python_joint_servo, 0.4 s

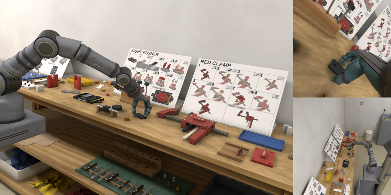R joints 71 44 28 79 2 29 -36, 456 -411 15, 0 0 -100, 93 -37 0, 48, tips 12 9 105, 20 70 106, 5 69 105. Torso joints 493. Base. Camera -452 -1025 422, 81 52 -28, 56 -83 7
arm.servo_j([1.245, 0.773, 0.483, 1.377, 0.038, 0.502, -0.630])
arm.gripper.move(0.048)
arm.move_thumb(0.012, 0.009, 0.105)
arm.move_index(0.020, 0.070, 0.106)
arm.move_middle(0.005, 0.069, 0.105)
torso.move(0.493)
base.move(0.000, 0.000, 0.000)

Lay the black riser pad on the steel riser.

arm.servo_j([1.245, 0.783, 0.483, 1.379, 0.038, 0.489, -0.635])
arm.gripper.move(0.039)
arm.move_thumb(0.013, 0.014, 0.105)
arm.move_index(0.020, 0.066, 0.106)
arm.move_middle(0.005, 0.064, 0.105)
